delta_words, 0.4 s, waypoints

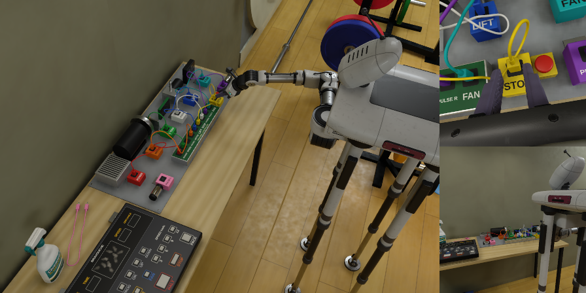R 62 1483 1668, -65 71 27, 38 0 92, 27. Base. Camera 2415, 3 75 66, 100 -4 0

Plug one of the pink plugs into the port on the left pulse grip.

R right 6 up 98 near 36 tipnear 3 ccw 17 tipright 13 close 5 B500500500
